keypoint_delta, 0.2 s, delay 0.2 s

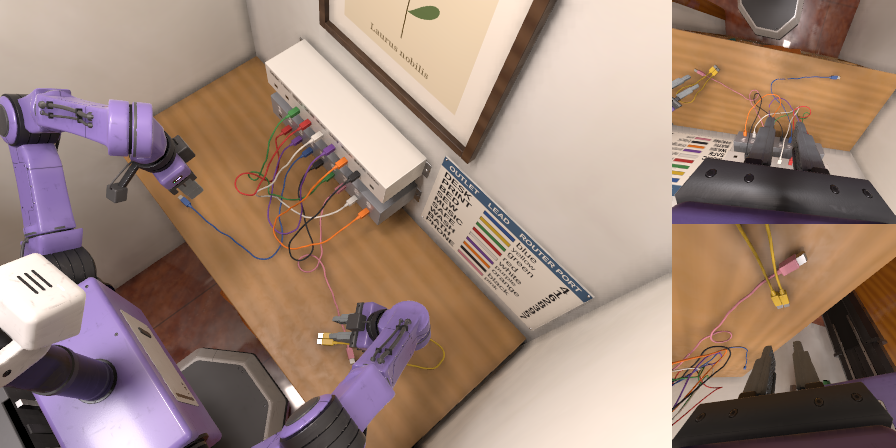R 18 1086 225, -63 76 13, -20 0 -98, 27. L -263 798 432, 13 99 11, -63 0 78, 27. Base. Camera 1220, 1 91 40, 100 -1 0

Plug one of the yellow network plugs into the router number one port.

R501512500501500506499500494 L500500500 B500500500
